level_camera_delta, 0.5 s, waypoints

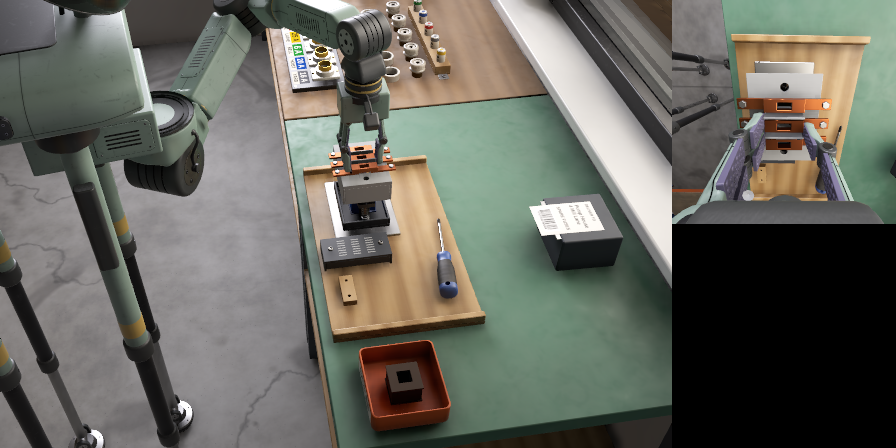R 36 864 1087, 0 100 0, 99 0 16, 47. Base. Camera 1012, -1 69 72, 100 1 0

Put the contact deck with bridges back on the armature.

R500509500500500500490
